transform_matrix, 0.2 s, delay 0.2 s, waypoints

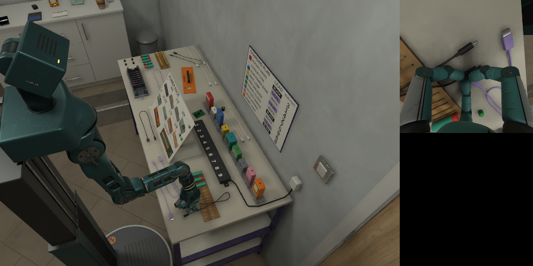R 382 -6 -3, -17 -2 -99, -58 81 8, 9, tips 0 -14 134, 13 7 130, -9 5 133. Base. Camera 226 -608 1298, 22 60 -77, 95 -32 1
matrix: -0.801 -0.575 -0.167 0.382 -0.580 0.814 -0.023 -0.006 0.150 0.078 -0.986 -0.003; gripper: 0.009; thumb: 0.000 -0.014 0.134; index: 0.013 0.007 0.130; middle: -0.009 0.005 0.133
base: 0.000 0.000 0.000

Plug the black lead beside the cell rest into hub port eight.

matrix: -0.800 -0.575 -0.170 0.382 -0.581 0.814 -0.019 -0.005 0.149 0.084 -0.985 -0.006; gripper: 0.010; thumb: 0.000 -0.013 0.135; index: 0.013 0.008 0.135; middle: -0.010 0.006 0.134
base: 0.000 0.000 0.001
